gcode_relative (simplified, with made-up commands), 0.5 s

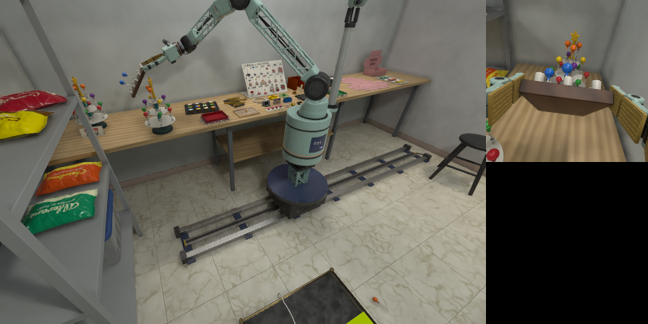R -628 -915 1121, 0 -94 -34, -100 0 0, 131. Base. Camera 1023 -957 1419, -74 34 -59, 42 91 -2

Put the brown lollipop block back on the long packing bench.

G91 G1 X-7.0 Y-71.8 Z-86.5 A0.0 B0.0 C0.0 S115.1
